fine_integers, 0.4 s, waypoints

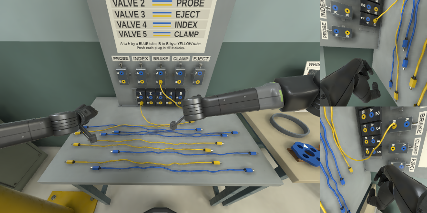R 521 -198 163, 20 -68 -71, 96 28 1, 13, tips 17 27 106, 17 67 108, 6 44 74, -10 40 66, -21 39 59. L 508 376 117, 29 59 -75, -91 41 -4, 13, tips 17 -27 107, 17 -67 108, 7 -44 74, -10 -40 66, -22 -39 59. Base. Head 0 38. Camera 111 1 561, 75 0 -66, 0 -100 0
52115,-19758,16255,14733,19521,-5987,1291,1722,2729,10583,1727,6677,10761,645,4361,7443,-970,4015,6629,-2092,3911,5911,50786,37610,11673,-13619,20712,4674,1330,1725,-2701,10653,1719,-6684,10808,661,-4379,7396,-962,-3995,6609,-2159,-3931,5916,0,0,0,10,6559

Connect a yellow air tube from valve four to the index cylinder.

57956,-20578,6114,15852,18618,-6766,1334,1685,2657,10600,1697,6715,10753,644,4365,7456,-981,4019,6539,-2067,3913,5926,50644,47140,6765,-18314,16952,7656,1355,1663,-2615,10672,1698,-6661,10798,661,-4390,7400,-964,-3999,6586,-2150,-3933,5884,0,0,0,7,6556
